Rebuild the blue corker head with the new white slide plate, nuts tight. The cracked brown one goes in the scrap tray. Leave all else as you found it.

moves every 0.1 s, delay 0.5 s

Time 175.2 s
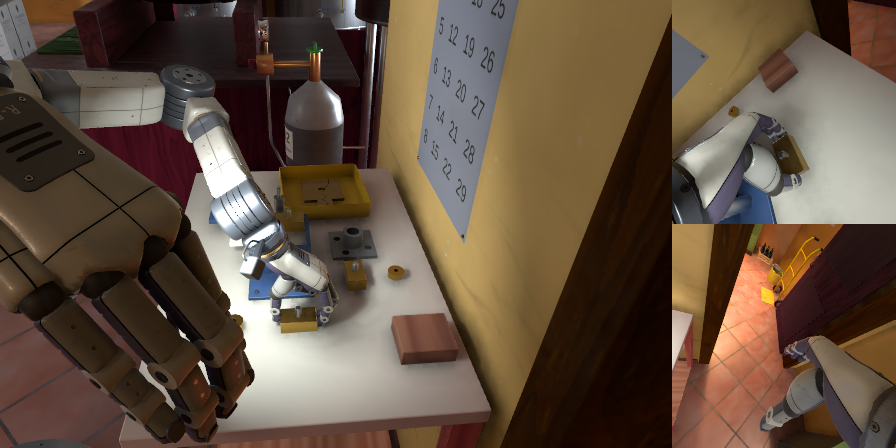C535 R475551293500600500592500461096t515488623i521606624m504606625r487607622l472604602e399549257 L490646392487599499401487490056t515489625i523418625m506419625r490459558l479460553e434578464

L492446519e486480517
L492446521
L491449525500501500500
L487463534
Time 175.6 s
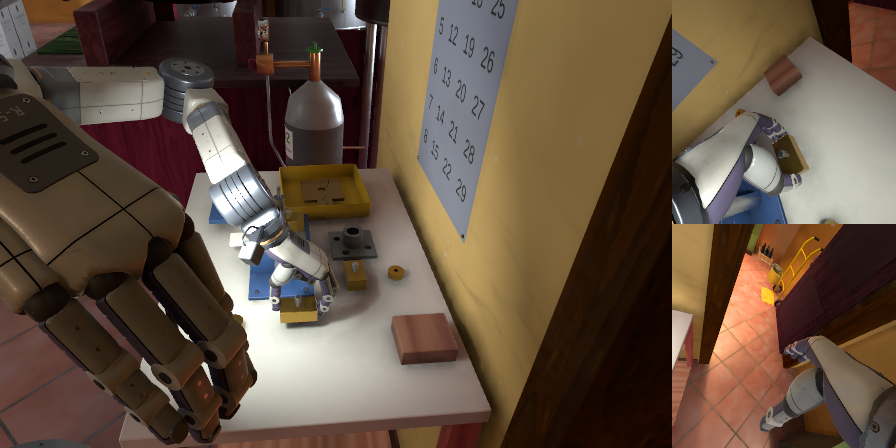C535 R475551293500600500592500461096t515488623i521606624m504606625r487607622l472604602e399548257 L490638393487599499401487490056t515489625i523418625m506418625r490459556l478459551e434575465

L483479545
L480492553500500500500
L480499553
L482510546
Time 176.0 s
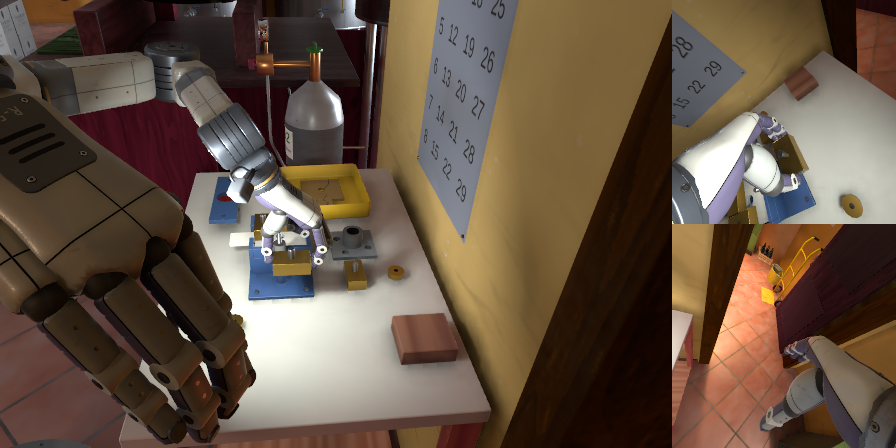C535 R475551293500600500592500461096t515488623i521606624m504606625r487607622l472604602e399549257 L487618401487599499401487490056t515488624i523418625m506418625r490457556l478458551e428568471

L485521536
L492526521
L497525508
L500520501
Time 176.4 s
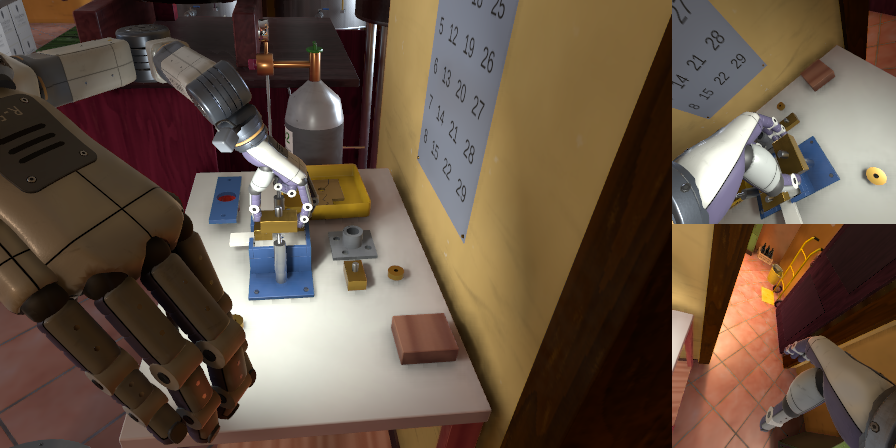C535 R475551293500600500592500461096t515488623i521606624m504606625r487607622l472604602e399549257 L480610418487599499401487491056t515488624i523418625m506418625r490457556l478458551e414562482

L500514499
hold
L500501499
L500499500
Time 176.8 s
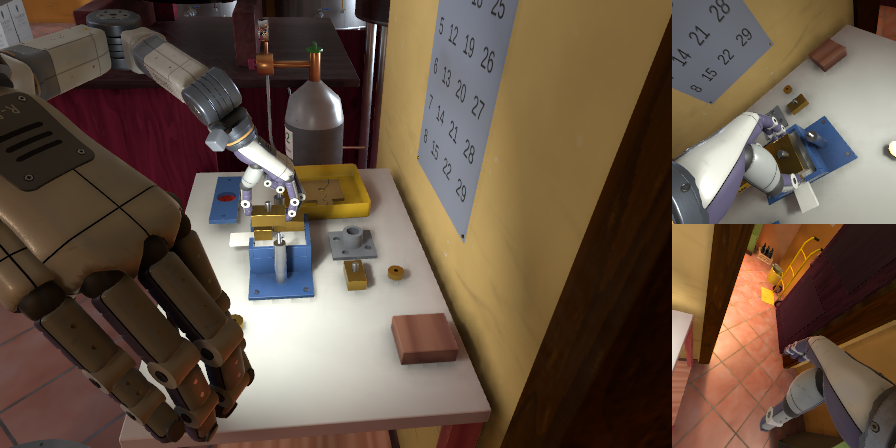C535 R475551293500600500592500461096t515488623i521606624m504606625r487607622l472604602e399549257 L474618430487599499401487491056t514488624i523418625m506418625r490457556l478458551e399558488

hold
hold
hold
hold
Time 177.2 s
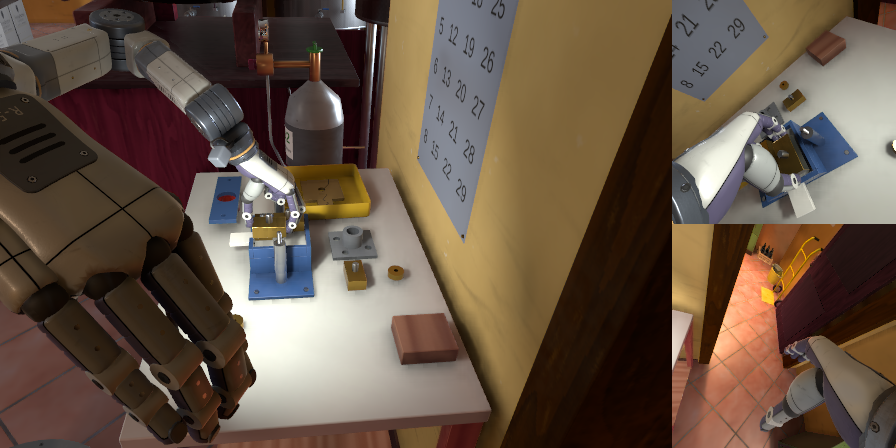C535 R475551293500600500592500461096t515488623i521606624m504606625r487607622l472604602e399549257 L474624430487599499401487491056t514488624i523418625m506418625r490457556l478458551e399558488

hold
L500501500499500499500
L501504499499500498500
L500506500
L500506500
L500505503
L500504505
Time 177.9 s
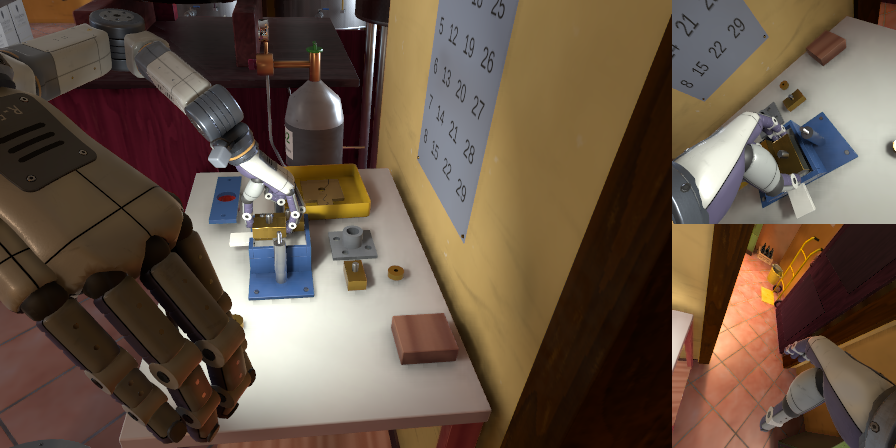C535 R475551293500600500592500461096t515488623i521606624m504606625r487607622l472604602e399549257 L475624430487599499401487491056t514488624i523418625m506418625r490457556l478458551e399558488

L499502504
L499503502
L499505501
L500507500
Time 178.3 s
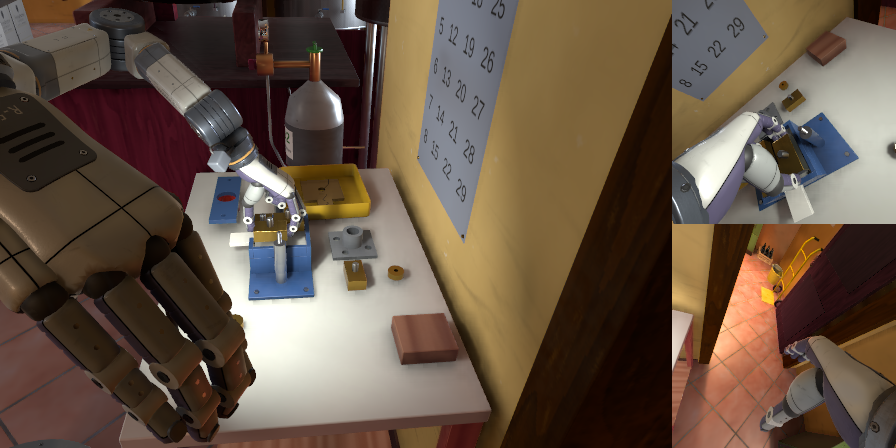C535 R475551293500600500592500461096t515488623i521606624m504606625r487607622l472604602e399549257 L475626430489599498401489491056t514488624i523418625m506418625r490457556l478458551e399558488

L499507499
L499506498
L498504498
L499503499t502470494i500516498m500515497
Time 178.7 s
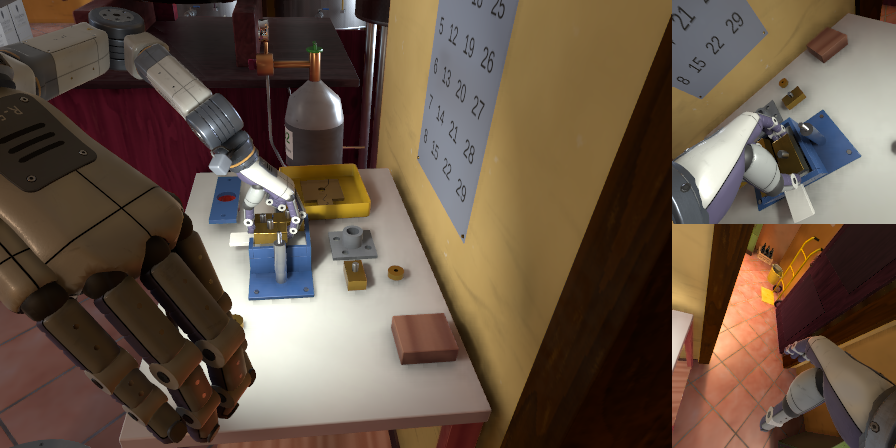C535 R475551293500600500592500461096t515488623i521606624m504606625r487607622l472604602e399549257 L475628431489599498401489491056t514488624i523418625m506418625r490457556l478458551e399558488

Lt501490499i500506499m500505499
Lt500501500i500499500m500499500
Lt500503500i499497500m500497500
L500500500t500504500i499495500m500495500
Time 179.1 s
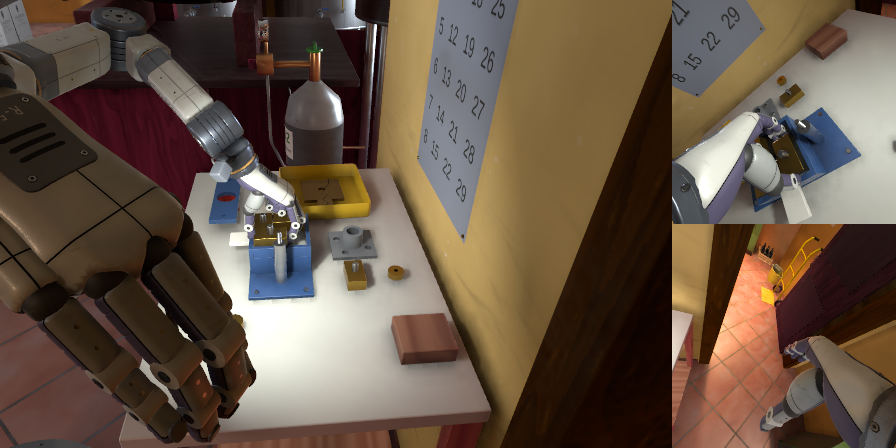C535 R475551293500600500592500461096t515488623i521606624m504606625r487607622l472604602e399549257 L475631431489599498401489491056t514488624i523418625m506418625r490457556l478458551e399558488

Lt501509500i500490500m500491500r500502504l500501504
Li500494500m500495500l500501503
Li500499500m500499500r500502507l501502506
L500495500t500499500i500503500r500500504l500500503
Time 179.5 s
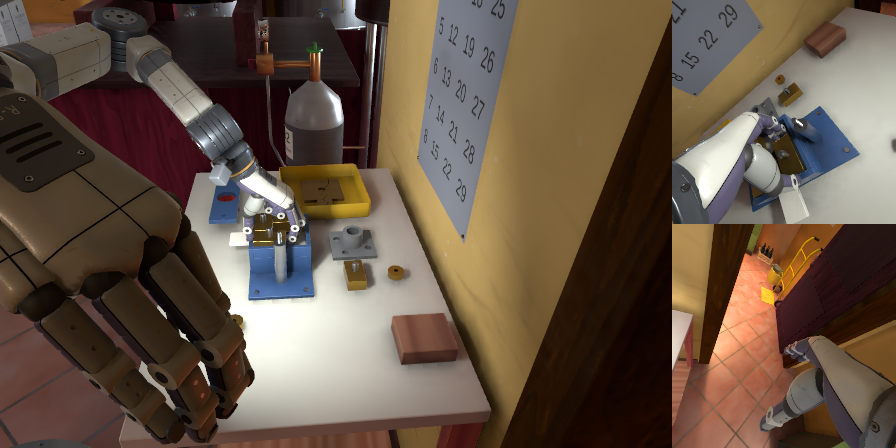C535 R475551293500600500592500461096t515488623i521606624m504606625r487607622l472604602e399549257 L474632431489599498401489491058t514490624i524417625m506417626r490457556l478458551e400558488

L500485500t500496500r500500503l500500503
L500475500r500500502l500500502
L500469500r500500502
L505465499500500499500t500489500i500511500m500512500r500501503l501501502
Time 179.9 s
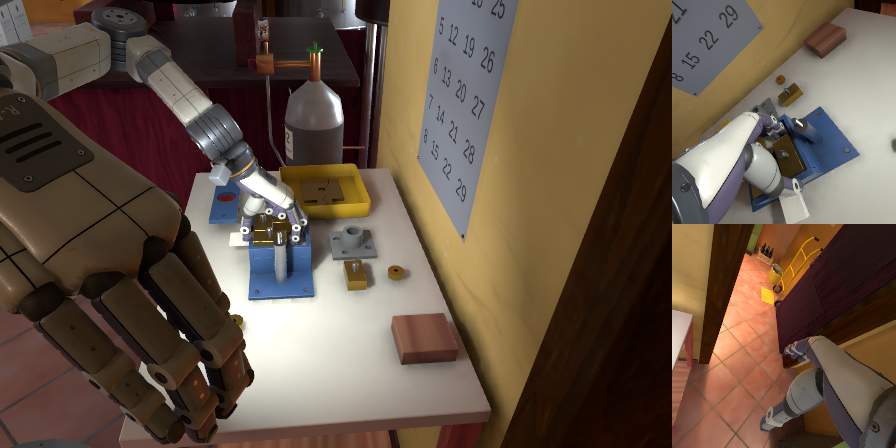C535 R475551293500600500592500461096t515488623i521606624m504606625r487607622l472604602e399549257 L474632431489599498401489491074t515498624i523408626m506409626r490459559l478459553e400558488

L515461497500500498500t500488500
L529468495500499496500t500489500i500511500m500512500
L543483492500499495500t500497500
L552503491501499495500t500498500
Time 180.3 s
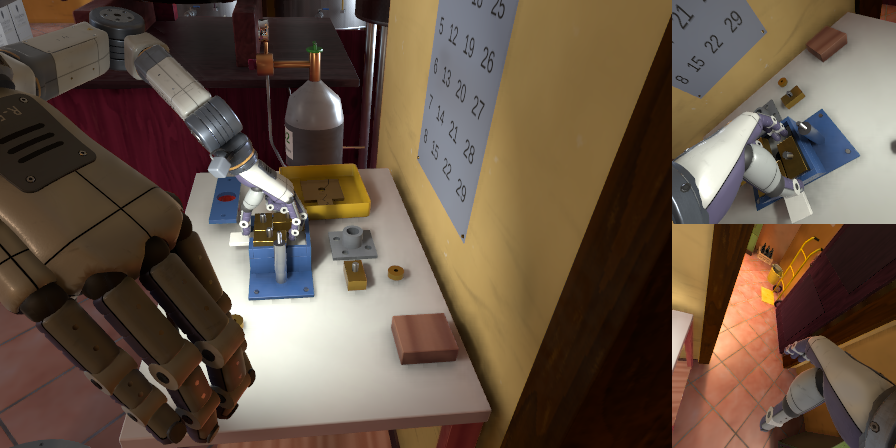C535 R475551293500600500592500461096t515488623i521606624m504606625r487607622l472604602e399549257 L474627431489599498401489491070t515496624i523411626m506411626r490459563l478460557e398558488

L554516490501499495500t500501500
L551527491501499494500t500493499i500505499m500504499r500500499l500500499
L547533492501499493500t500498500i500501500m500500499r500499500l500500501e533514480
L541537493501499494500m500499500r500500501e527511482
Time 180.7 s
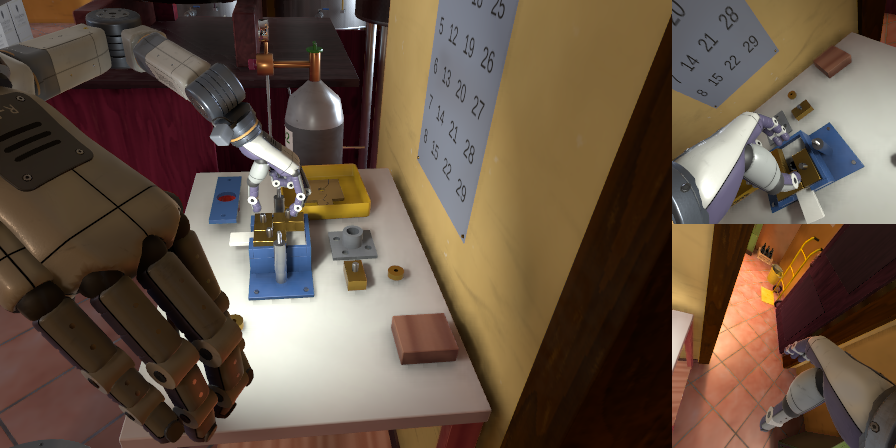C535 R474551293500600500592500461096t515488623i521606624m504606625r487607622l472604602e399549257 L480614430492600498401492491048t515485624i523422626m506422626r490460566l479461559e400558488

L533537494501499494500r500500501l500500501e523510483
L523533496501499495500e517511486
L512525498e509509492
L505516499500499498500
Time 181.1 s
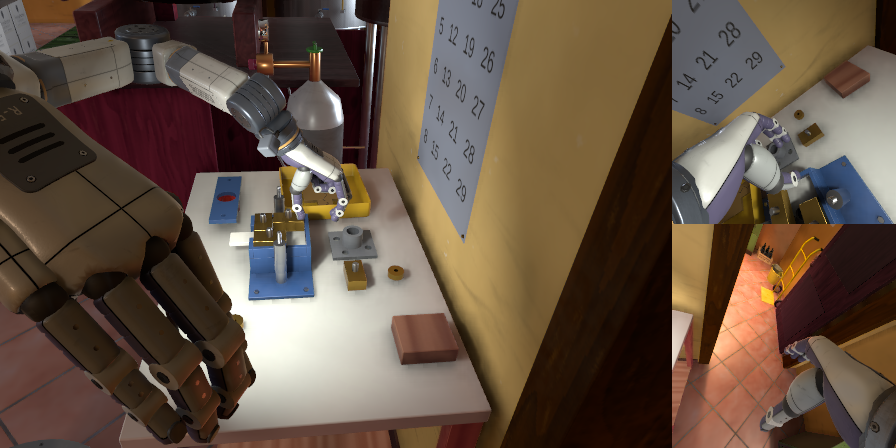C535 R475551293500600500592500461096t515488623i521606624m504606625r487607622l472604602e399549257 L500618427498600499401498489043t515483624i523425625m506426626r490460566l479461559e414564481

L501507500
hold
hold
hold
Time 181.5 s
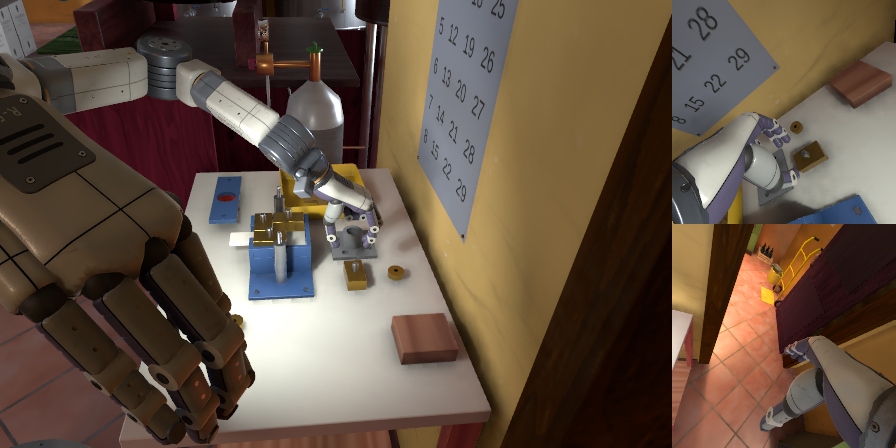C535 R475552293500600500592500461096t515488623i521606624m504606625r487607622l472604602e399549257 L513631425505600501401505488042t515482624i523425626m506425625r490460566l478461560e424568475

hold
hold
hold
L500507500
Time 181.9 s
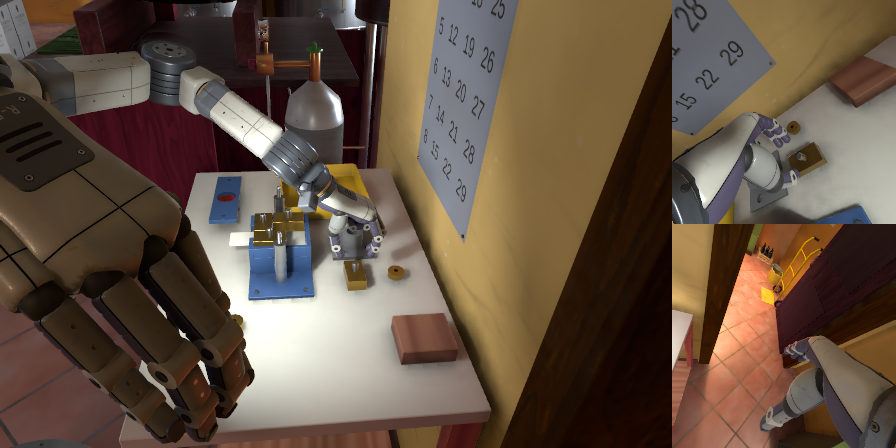C535 R475551293500600500592500461096t515488623i521606624m504606625r487607622l472604602e399549257 L515635425507600501401507487042t515482625i523425626m506425625r490460566l478461560e425569474

L500514500
L500519500
L500518501
L500517501
L500514500t500494500i500506500m500505500
L500509500
Li500506500m500506500
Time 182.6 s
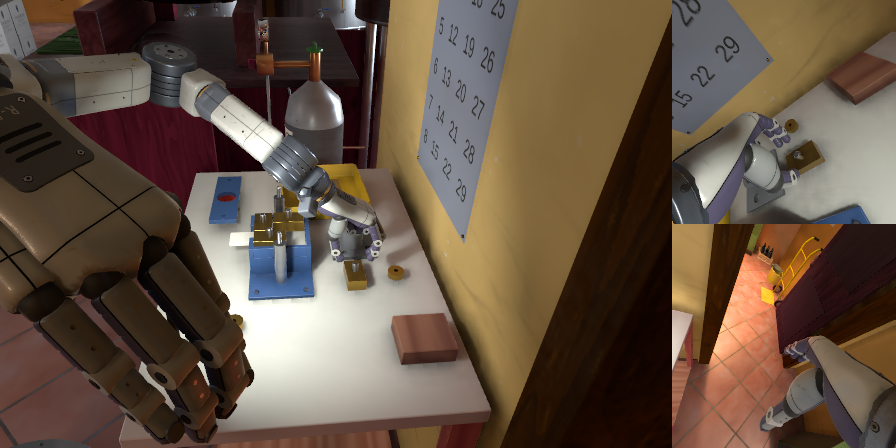C535 R475551293500600500592500461096t515488623i521606624m504606625r487607622l472604602e399549257 L515638425507600501401507487042t515482625i523425626m506425625r490460566l478461560e425570474

Lt500501500i500506500m500506500
Lt500501500i500501500m500505500
Lt500492499i500504499m500503499r500500499
Lt502476494i499510497m500508496r500500497l501500498
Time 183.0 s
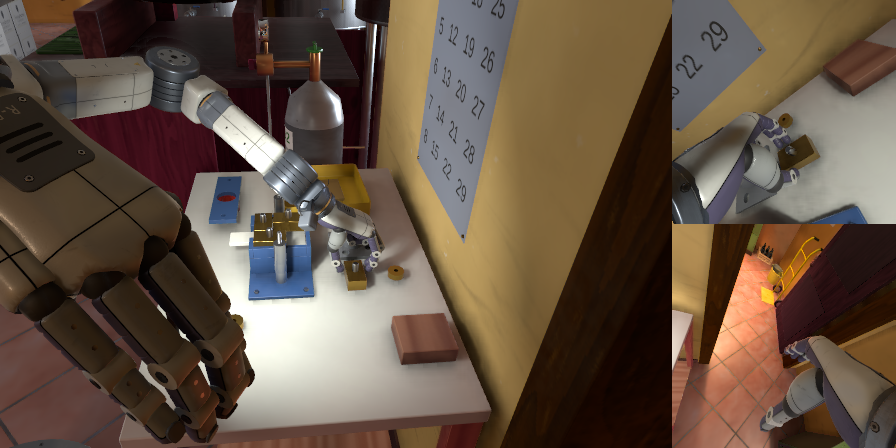C535 R475551293500600500592500461096t515488623i521606624m504606625r487607622l472604602e399549257 L515644425507600501401507487037t515480625i523428626m506427626r490460566l478461560e426572473

Lt503463487i498517494m499514493
Lt504461484i498519493m499517492r500500497l501499497
Li498520493m499518492r500500497l501500497
Lr500500497
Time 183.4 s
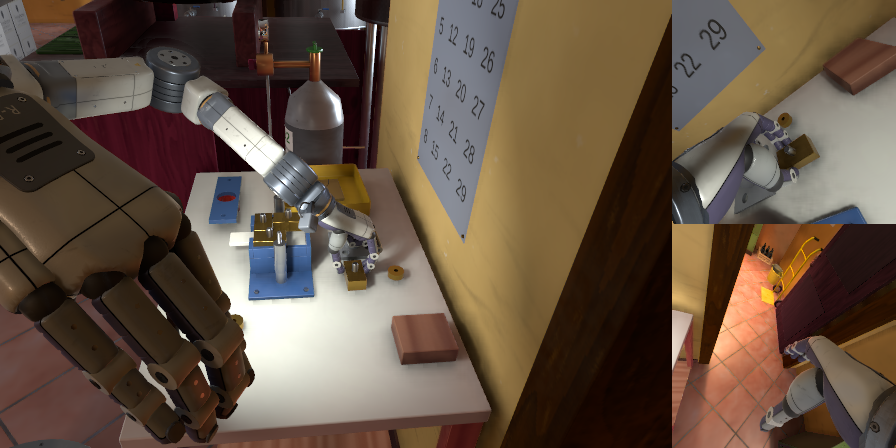C535 R475551293500600500592500461096t515488623i521606624m504606625r487607622l472604602e399549257 L515645425507600501401507487033t515480625i524432626m506432626r490460566l478461560e426572473

Lt504463485r500500497l500500498
Lr500500497l500500498
hold
L500499499r500499497l500499498
hold
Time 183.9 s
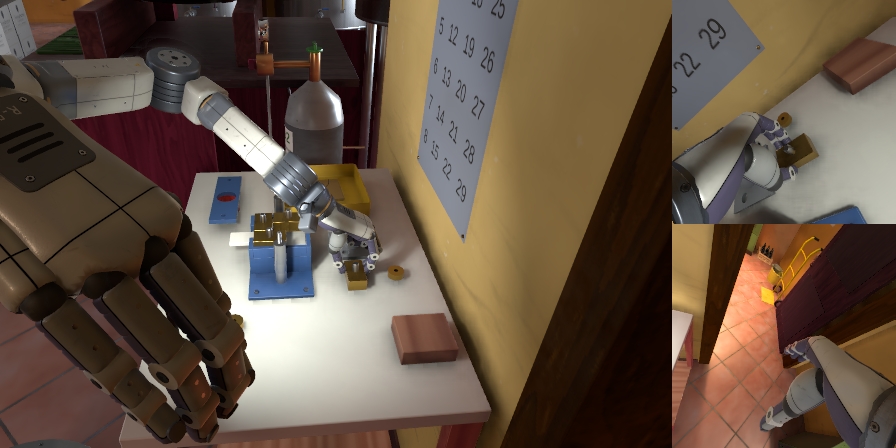C535 R475551293500600500592500461096t515488623i521606624m504606625r487607622l472604602e399549257 L515645425507600501401507487029t515476624i524432625m506432625r490460563l479460557e426572473

hold
Lt505462485r499499499l500499498
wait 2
L500498500i496521493r500499499l500499499
L500496500
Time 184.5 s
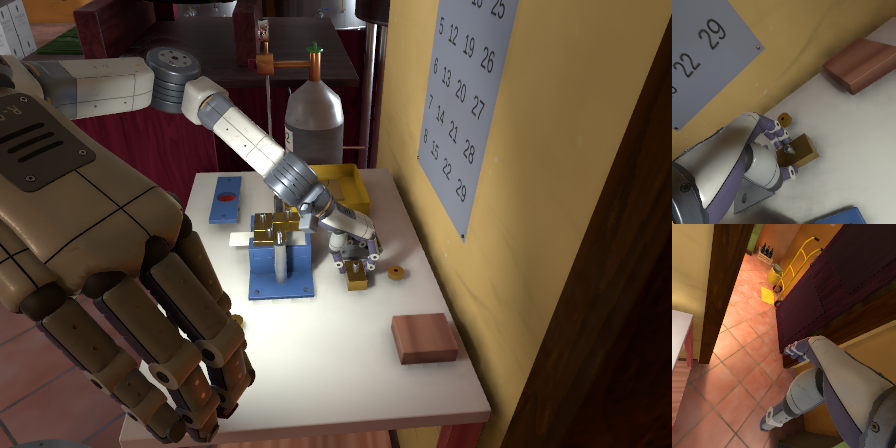C535 R475551293500600500592500461096t515488623i521606624m504606625r487607622l472604602e399549257 L515645425507600501401507487029t515476624i525433625m507432625r490459558l479460553e426572473

L499489500
L499480500
L497467501500501499500
L492455504
L482450508
L472451513
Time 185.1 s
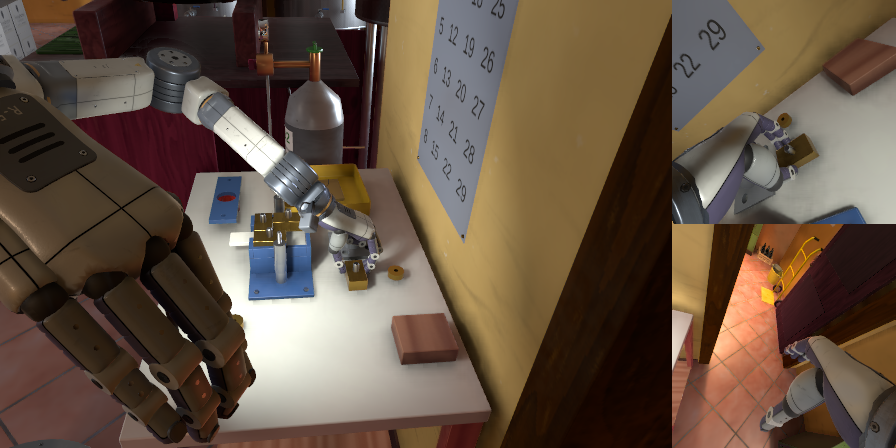C535 R475551293500600500592500461096t515488623i521606624m504606625r487607622l472604602e399549257 L515644425506600501401507487029t515476624i523432625m506432625r490458556l478458551e426572473

L463461518500500501500
L456469521
L453480522
L455488521
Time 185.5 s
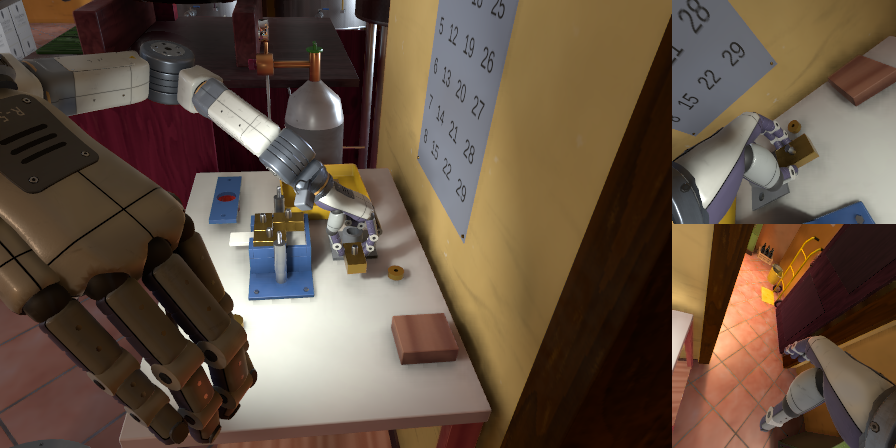C535 R475551293500600500592500461096t515488623i521606624m504606625r487607622l472604602e399549257 L513632426507600501401507488029t515476624i523432626m506432625r490458556l478458551e423569475

L468502515500501501500
L482513508
L494518502
L499515500
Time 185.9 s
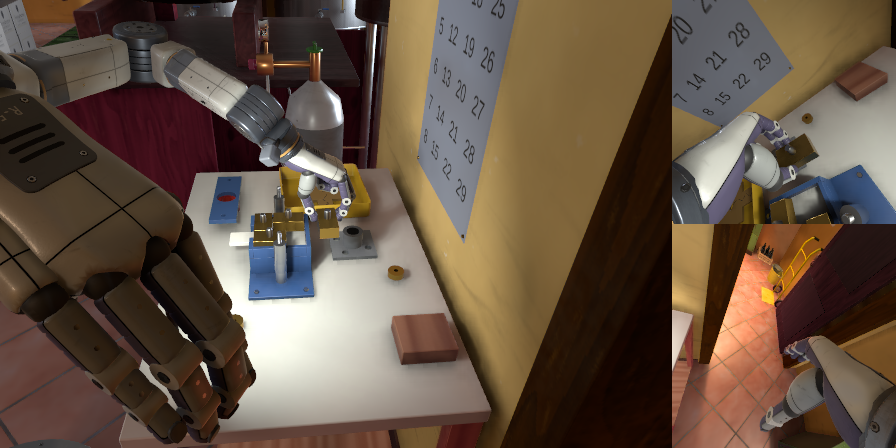C535 R475551293500600500592500461096t515488623i521606624m504606625r487607622l472604602e399549257 L498618432507600501401507488029t515476624i523432626m506432625r490458556l478458551e411562483

L500508500
hold
hold
hold
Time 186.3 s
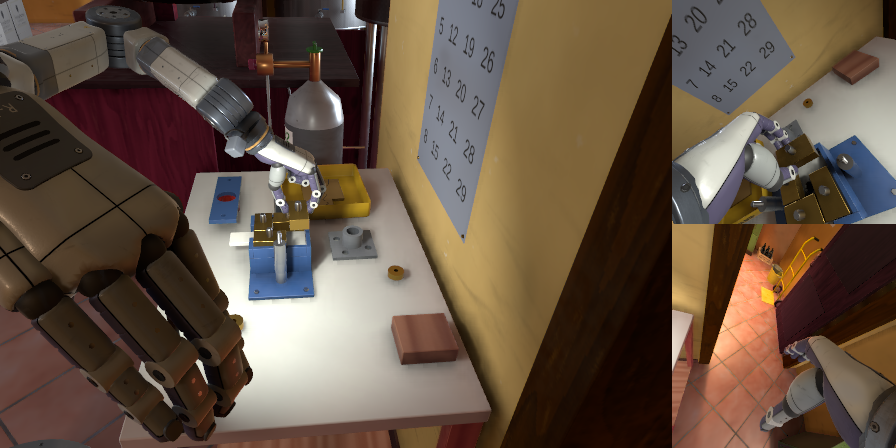C535 R474551293500600500592500461096t515488623i521606624m504606625r487607622l472604602e399549257 L487619437506600501401506489029t515476624i523432626m506432625r490458556l478458551e398557488

hold
hold
hold
L500502501496502500500
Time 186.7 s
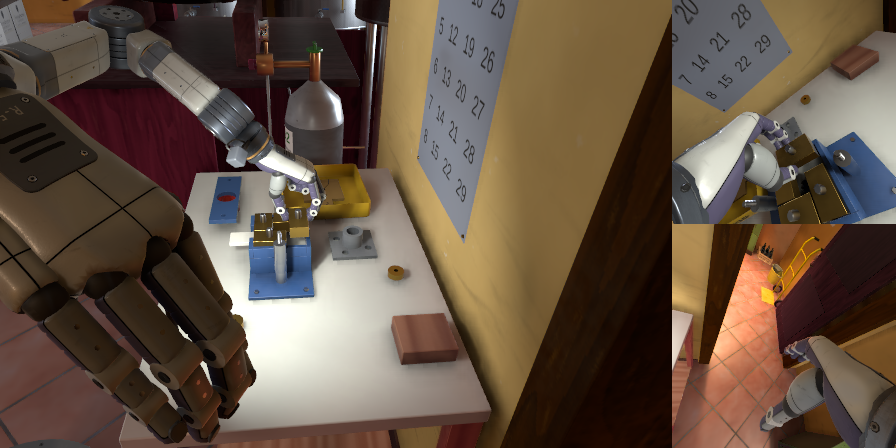C535 R475551293500600500592500461096t515488623i521606624m504606625r487607622l472604602e399549257 L487623437506600501401506489029t515476624i523432626m506432625r490458556l478458551e399557488

L500505501493503500500
L500508502493502500500
L499507501
L496505503
L494503504e494501502
L495502504
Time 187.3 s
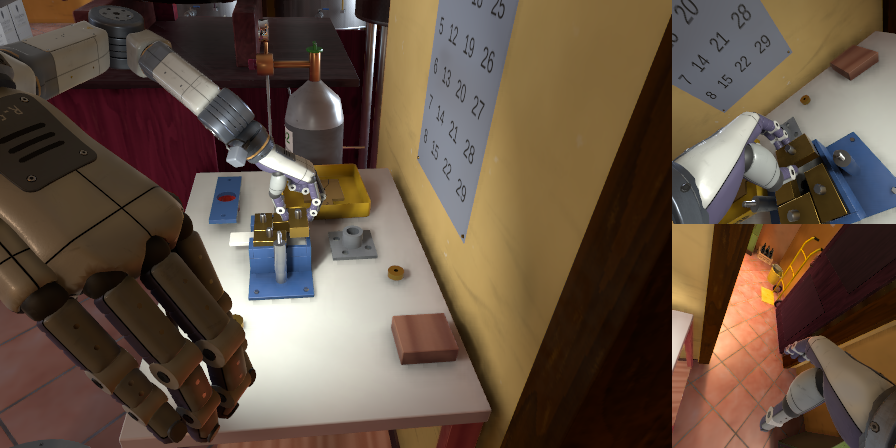C535 R475551293500600500592500461096t515488623i521606624m504606625r487607622l472604602e399548257 L487623437506600500401506490029t515476624i523432626m506432625r490458556l478458551e398557488

L497503502500501500500t503462485m499517494r500499500
L499505501
L500506500
L501507499
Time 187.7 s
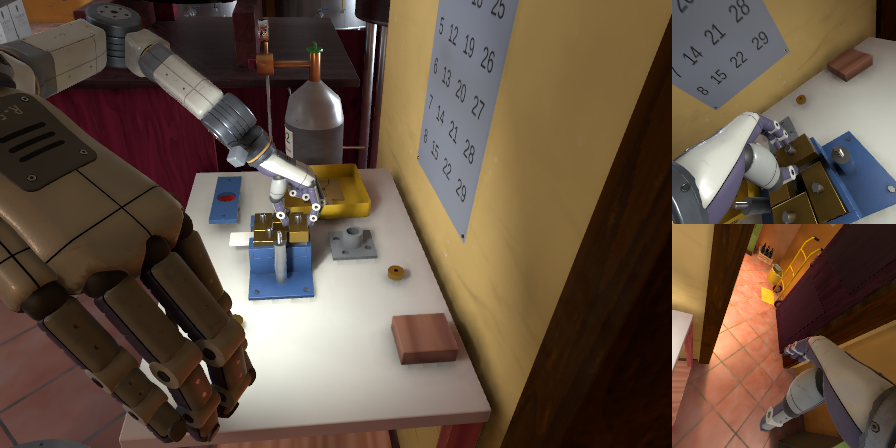C535 R475551293500600500592500461096t515488623i521606624m504606625r487607622l472604602e399549257 L487626438506600494401505491029t515476624i523432626m506432625r490458556l478458551e397556489

L501506498
L501505498
L500504499t503471490i499516495m500513495
Lt501490498i500505499m500504499
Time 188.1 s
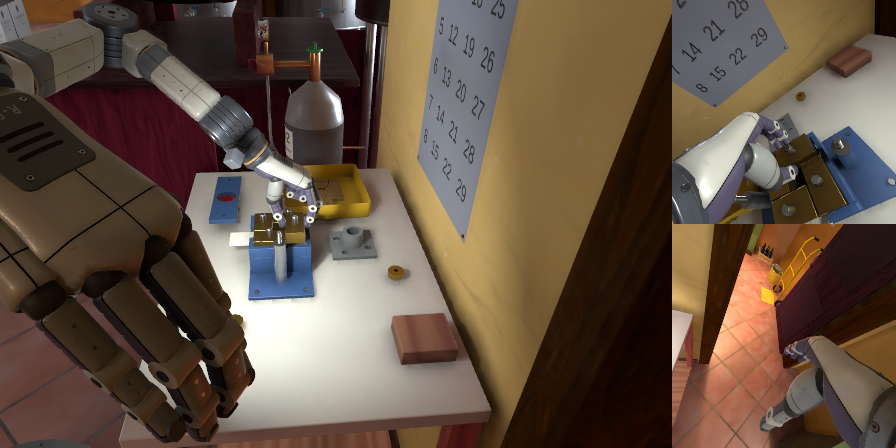C535 R475551293500600500592500461096t515488623i521606624m504606625r487607622l472604602e399548257 L486628439506600494400505492029t515476624i523432626m506432625r490457556l478458551e396557489

Lt500501500i500499500m500499501
Lt500503500i499496500m500496501
Lt500503499i499494500m500494501
Lt500505500i500492500m501489501r500502503l500502504
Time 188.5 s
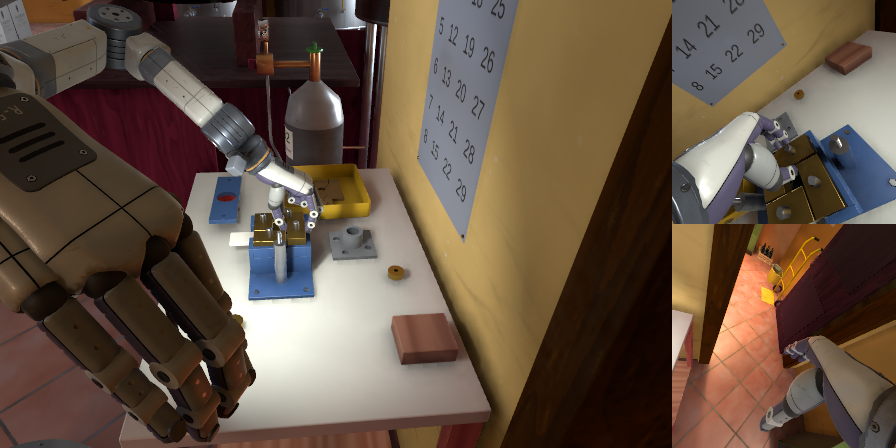C535 R475551293500600500592500461096t515488623i521606624m504606625r487607622l472604602e399548257 L486631438506600494400506492029t515476624i523432626m505432625r490457556l478458551e397557489

Lt501504500i501495500m501489501r500503504l500501503
Lt501501500i501498500m501490501r500501505l501502506
L500497500m501496501r500501503
L500485500t500498500m500502500l500500503
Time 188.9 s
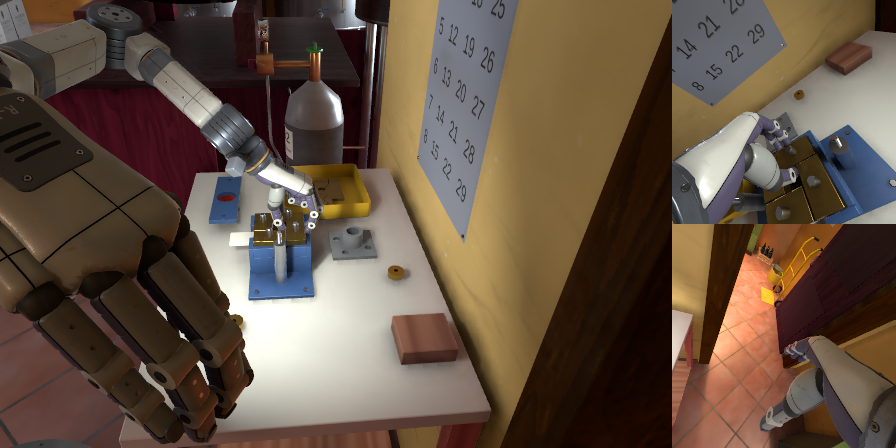C535 R474551293500600500592500461096t515488623i521606624m504606625r487607622l472604602e399549257 L486631438507600494401506492033t514480625i523431626m505432625r490457556l478458551e397557489

L502474501m500504500r500500502l500500502
L506467502501500501500r500500502l500500502
L519471506t500504500i500496500m500498500r500500502l501501502
L538483513502499502500r500500502
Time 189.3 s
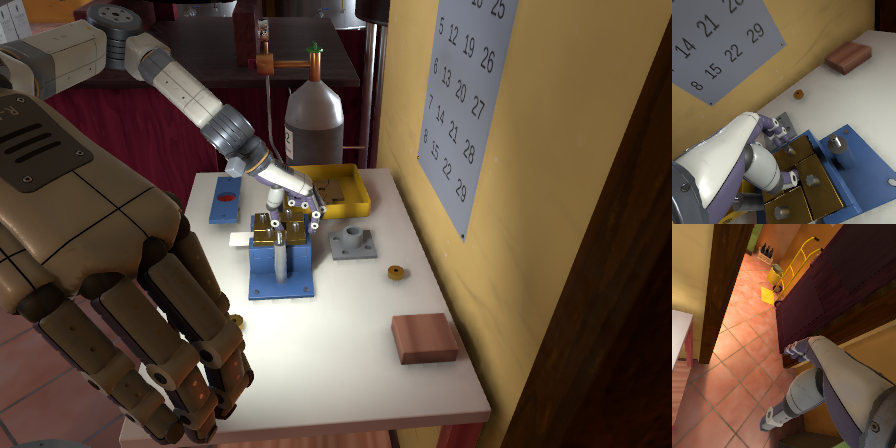C535 R475551293500600500592500461096t515488623i521606624m504606625r487607622l472604602e399549257 L486631438506600494400506492046t515484624i523424626m506421625r490459560l478460554e397557489

L550501517503499502500r500500502
L552519518503499503500r500500502
L546530516503499502500
L538535513502499502500
